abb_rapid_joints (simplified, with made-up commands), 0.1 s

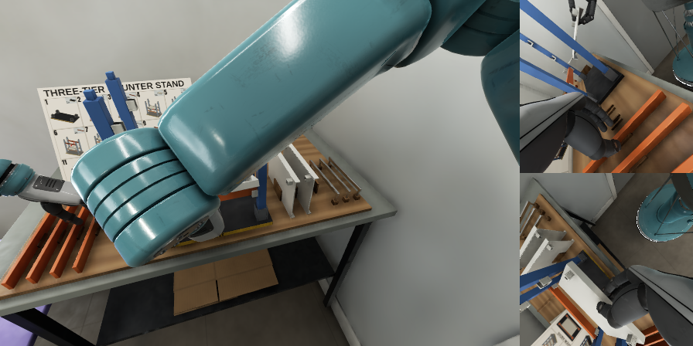R joints 145 3 -110 120 -96 73 112, 477 -3 1034, 97 2 -23, -23 -9 -97, 0, tips 19 44 120, 23 58 123, 5 57 120. L joints 92 41 -77 55 116 -77 -84, 629 281 878, 14 0 -99, 0 100 0, 26, tips 15 -26 125, 21 -67 126, 4 -67 125. Torso joints 213. Base. Head -16 38. Camera 192 -24 1279, 76 -22 -61, -27 -96 0
T_ROB_R: MoveAbsJ [145.3,3.3,-109.7,119.5,-96.0,73.2,111.5], v10, fine, tool0;
T_ROB_R: g_MoveTo 0.0;
T_ROB_R: Set_thumb [18.5,43.9,119.6];
T_ROB_R: Set_index [23.2,57.9,123.4];
T_ROB_R: Set_middle [5.2,56.8,120.4];
T_ROB_L: MoveAbsJ [92.3,41.4,-77.1,55.1,115.5,-76.6,-84.0], v10, fine, tool0;
T_ROB_L: g_MoveTo 26.2;
T_ROB_L: Set_thumb [15.2,-25.9,124.7];
T_ROB_L: Set_index [21.4,-67.3,125.5];
T_ROB_L: Set_middle [4.4,-67.0,125.2];
Set_torso [213.1];
Set_base [0.0,0.0,0.0];
Set_head [-15.9,37.9];

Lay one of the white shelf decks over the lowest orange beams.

T_ROB_R: MoveAbsJ [142.8,-0.8,-114.9,121.6,-108.9,75.4,121.4], v300, fine, tool0;
T_ROB_R: Set_thumb [20.9,62.6,109.0];
T_ROB_R: Set_index [20.8,46.5,118.4];
T_ROB_R: Set_middle [5.3,48.7,116.0];
T_ROB_L: MoveAbsJ [92.4,41.4,-77.1,55.1,115.5,-76.6,-83.9], v10, fine, tool0;
T_ROB_L: g_MoveTo 26.1;
T_ROB_L: Set_thumb [15.0,-26.1,124.7];
T_ROB_L: Set_index [21.4,-67.3,125.6];
T_ROB_L: Set_middle [4.3,-66.2,125.6];
